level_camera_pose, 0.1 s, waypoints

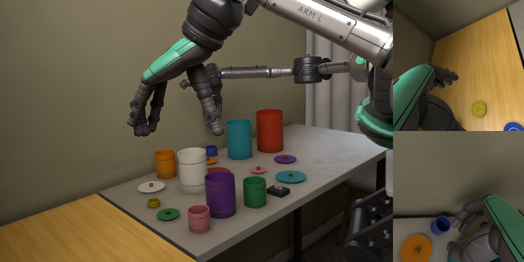R 22 328 1333, 0 100 -1, -7 1 100, 22, tips 15 30 123, 23 67 125, 6 67 125, -10 40 65, -22 39 58. L -34 131 527, 1 100 0, 90 -1 -45, 96, tips 15 12 123, 21 -106 124, 4 -106 125, -13 -107 122, -28 -104 102. Base. Camera 477, -2 26 97, 100 8 0
R505582583500600499493501600022t500500500i500500500m500500500r500500500l500500500 L492533382501600500590499455096t500500500i500500500m500500500r500500500l500500500 B500500500

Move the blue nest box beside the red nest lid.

R504597592500600500515500599030t499494501i500502500m500503501r500501501l500500501 L492533382500600500589500455096
